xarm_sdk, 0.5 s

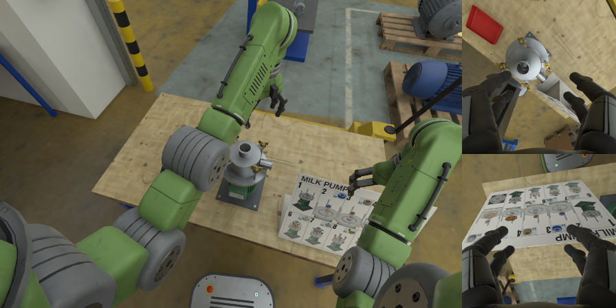R 402 -376 1057, -1 -1 -100, 29 96 -1, 92, tips 18 -56 147, 18 51 147, -18 51 147, -18 -51 147. L 575 -37 1172, 1 -1 -100, 52 -85 1, 91, tips 18 56 147, 18 -51 147, -18 -51 147, -18 51 147. Base. Head 6 56. Camera 105 5 1648, 56 5 -83, 10 -100 0
right.set_servo_cartesian([402.3, -376.3, 1056.6, -179.6, -0.3, 163.1])
right.set_gripper_position(617)
right.move_thumb(18.4, -56.2, 146.8)
right.move_index(18.4, 51.3, 146.9)
right.move_middle(-18.4, 51.3, 146.9)
right.move_ring(-18.4, -51.4, 146.9)
left.set_servo_cartesian([575.0, -36.9, 1172.4, 179.5, -0.3, 31.5])
left.set_gripper_position(614)
left.move_thumb(18.4, 55.8, 146.9)
left.move_index(18.4, -51.4, 146.9)
left.move_middle(-18.4, -51.3, 146.9)
left.move_ring(-18.4, 51.4, 146.9)
base.move(0.0, 0.0, 0.0)
head.move(5.5, 55.8)

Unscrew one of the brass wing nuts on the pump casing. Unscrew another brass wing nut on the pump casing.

right.set_servo_cartesian([479.9, -297.3, 1084.3, -180.0, 0.0, 139.0])
right.set_gripper_position(375)
right.move_thumb(18.4, -39.9, 146.7)
right.move_index(18.4, 29.3, 146.8)
right.move_middle(-18.4, 29.3, 146.8)
right.move_ring(-18.4, -29.3, 146.8)
left.set_servo_cartesian([518.3, 36.6, 1117.9, 179.8, 0.0, 66.2])
left.set_gripper_position(378)
left.move_thumb(18.4, 40.1, 147.0)
left.move_index(18.4, -29.5, 146.9)
left.move_middle(-18.4, -29.5, 146.9)
left.move_ring(-18.4, 29.5, 146.9)
base.move(0.0, 0.2, 0.0)
